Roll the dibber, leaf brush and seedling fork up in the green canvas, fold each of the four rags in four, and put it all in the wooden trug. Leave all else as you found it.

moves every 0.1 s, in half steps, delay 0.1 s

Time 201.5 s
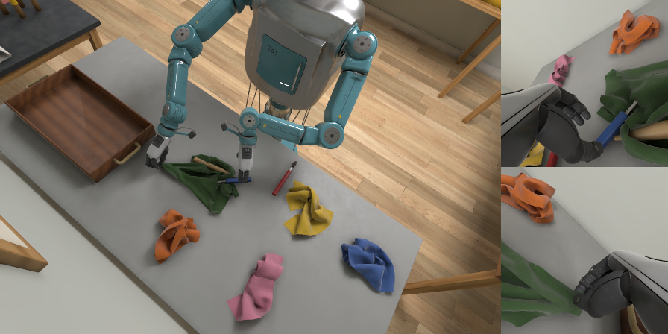C561 R439740377492599489441486420000t516543622i521556624m505557624e460672471 L519730368500600500491500600038t515480624i521427625m504426625e590686387

L519536498500482500500t500494499i500503499m500502499
L519534498500482500500t500501500i500499500m500501500e503510508
L516530498500484500500
L509518498
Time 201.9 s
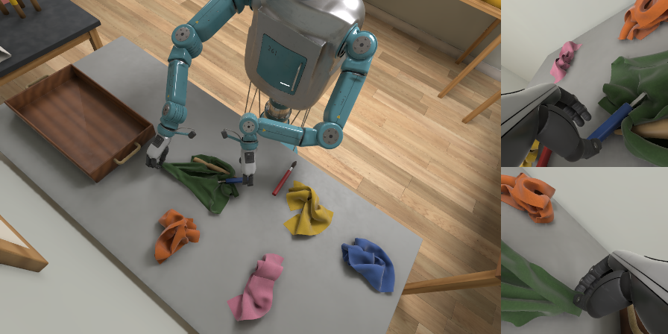C561 R439739377492599489441486420000t516543622i521556624m505557624e460672471 L523737367500600500478500598033t515476624i521429625m504428625e591689390

hold
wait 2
L500504500t500499500i500501500
L500508500
L500512500
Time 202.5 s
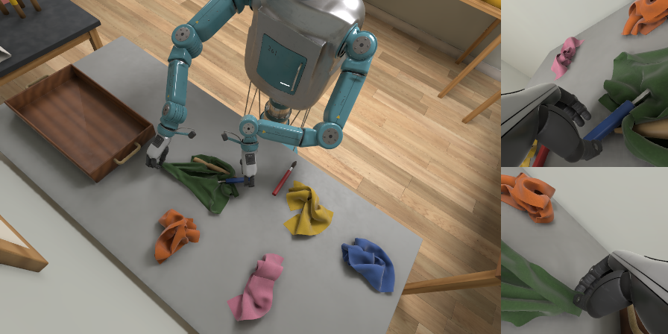C561 R439740377492599489441486420000t516543622i521556624m505557624e461672471 L524738367500600500476500597035t515478624i521428625m504428625e591690390

L500512500
L498514501
L498514501
L500512500
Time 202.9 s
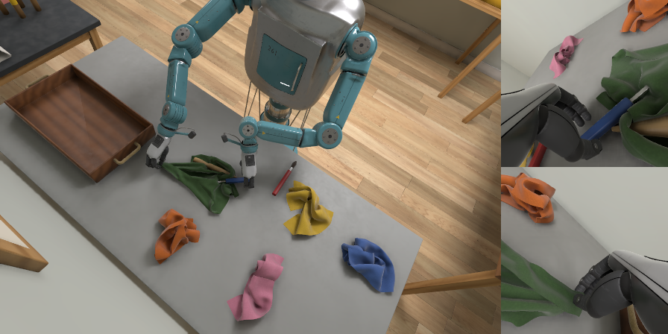C561 R439740377492599489441486420000t516543622i521556624m505557624e461672471 L523741367500600500476500597034t515477624i521428625m504428625e591690391

hold
L500502500
hold
hold
Lt500497500i500504500m500505500
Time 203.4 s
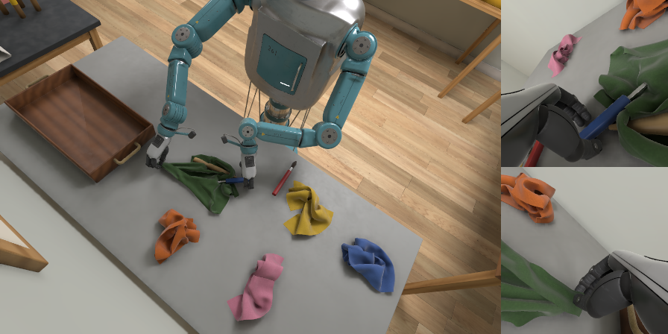C561 R439740377492599489441486420000t516543622i521556624m505557624e461672471 L523743367500600500476500597034t515477624i521428625m504428625e591691391

Lt500496500
Li500505500m500505500
Lt500496500i500505500m500505500
Lt500497500i500505500m500505500
